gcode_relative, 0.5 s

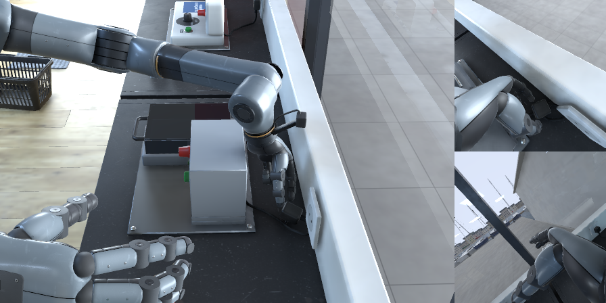R 467 -363 423, 61 73 -30, 77 -64 1, 96, tips 17 -13 122, 29 106 124, 6 107 125, -18 107 121. L 687 93 63, 9 -55 -83, -35 -80 49, 26, tips 17 -17 124, 26 -76 125, 6 -44 74, -13 -40 66. Camera 543 -705 758, 3 81 -59, 100 -3 1

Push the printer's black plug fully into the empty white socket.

T2 G91 G1 X9.1 Y-9.0 Z-25.5 A-1.1 B0.7 C0.1 S30.8
T2 M100 (thumb) -1.0 3.5 0.1
T2 M100 (index) -0.3 -3.3 0.0
T2 M100 (ring) 0.0 0.0 1.1
